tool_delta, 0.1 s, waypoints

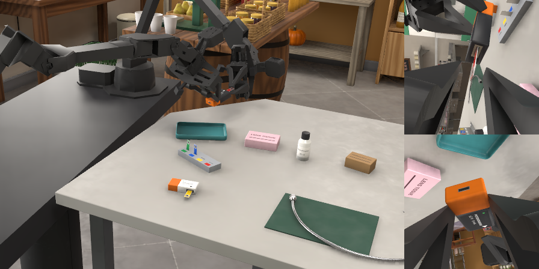R 44 434 1195, 52 72 46, -65 -2 76, 29. L 97 431 1247, -24 17 -95, 16 98 14, 20. Camera 553, 2 41 91, 100 -4 0

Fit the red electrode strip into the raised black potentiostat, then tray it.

R501500500499501500491 L501501501500500500512
